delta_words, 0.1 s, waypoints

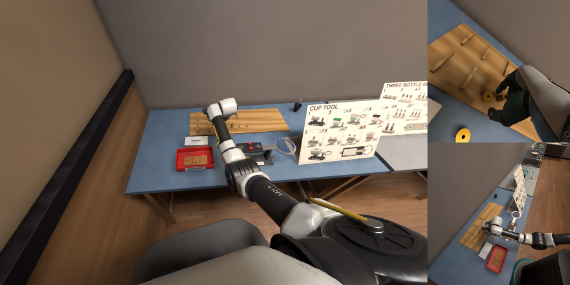R 39 592 630, 0 100 -1, -9 1 100, 20, tips 15 21 124, 15 69 125, 6 44 74, -10 41 65, -21 40 59. Base. Head -15 50. Camera 663, 0 77 64, 100 0 0

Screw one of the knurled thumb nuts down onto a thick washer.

R left 6 down 20 away 14 tipaway 0 open 2t500499500i500504500m500500500r500500501l500499500 B500500500 E501501
